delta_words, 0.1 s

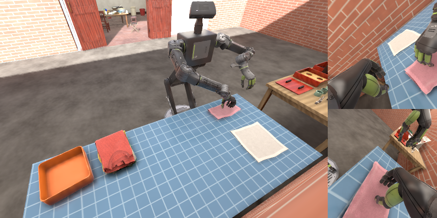R 488 781 887, 0 100 0, 88 0 47, 39, tips 15 20 125, 21 73 125, 4 74 125, -12 75 122, -28 76 109. L 650 676 993, 8 99 -15, -43 17 88, 26, tips 15 -26 124, 21 -67 125, 4 -68 125, -13 -68 121, -28 -70 109. Base. Camera 1607, 0 68 74, 100 0 0

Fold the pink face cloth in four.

R left 3 down 16 away 1 ccw 1 open 1t500499500i500500500m500500500r500500500l500500500 L right 0 close 1t500501500i500500500m500500500r500500500
